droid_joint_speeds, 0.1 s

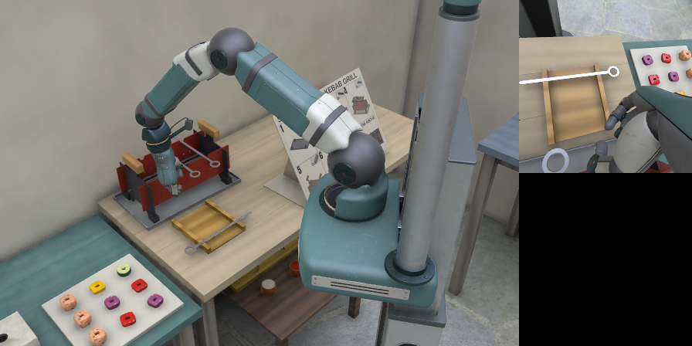R joints 20 54 82 54 -115, 547 -219 131, -8 -55 -83, -16 83 -54, 9, tips 17 30 107, 18 64 107, 7 43 74. Torso joints 718. Base. Camera 31 911 1042, 20 -79 -59, -97 -23 -2

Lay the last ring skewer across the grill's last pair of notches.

[-0.10, -0.05, 0.62, -0.31, -1.09, 0.90, 0.000, 0.000, 0.000, 0.000, 0.000, 0.000, 0.000, 0.000, 0.000, 0.000, 0.000, 0.000, 0.00]
